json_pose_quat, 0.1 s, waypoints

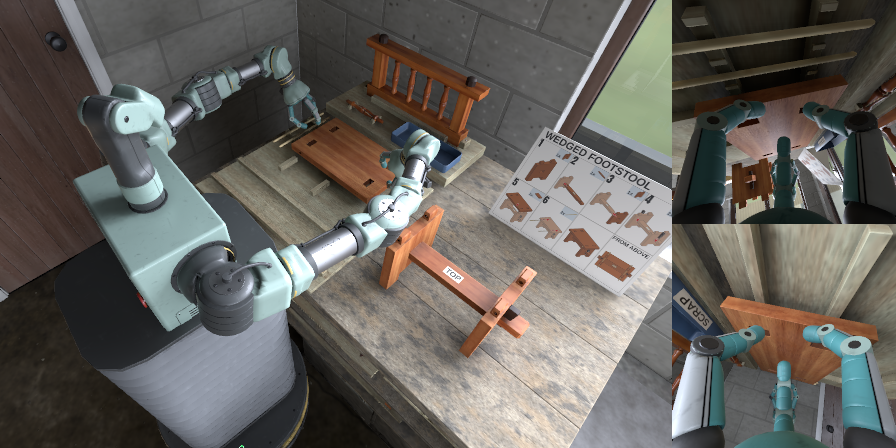R 707 3 897, 19 49 -85, -93 36 0, 50, tips 0 -33 146, 28 17 147, -29 17 146. L 673 369 896, 27 -45 -85, 86 52 0, 50, tips 0 33 146, 29 -16 146, -28 -17 147. Base. Camera -39 -584 1790, 42 47 -78, 77 -64 2
{"right": {"position": [0.707, 0.003, 0.897], "rotation": [0.226, -0.545, 0.793, 0.153], "gripper": 0.050, "thumb": [0.000, -0.033, 0.146], "index": [0.028, 0.017, 0.147], "middle": [-0.029, 0.017, 0.146]}, "left": {"position": [0.673, 0.369, 0.896], "rotation": [0.236, 0.473, 0.838, -0.134], "gripper": 0.050, "thumb": [0.000, 0.033, 0.146], "index": [0.029, -0.016, 0.146], "middle": [-0.028, -0.017, 0.147]}, "base": [0.000, 0.000, 0.000]}

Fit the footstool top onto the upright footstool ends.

{"right": {"rotation": [0.224, -0.547, 0.791, 0.156], "gripper": 0.051, "thumb": [0.000, -0.033, 0.147], "index": [0.028, 0.017, 0.146], "middle": [-0.028, 0.017, 0.146]}, "left": {"rotation": [0.236, 0.473, 0.838, -0.135], "gripper": 0.051}, "base": [0.000, 0.001, 0.000]}
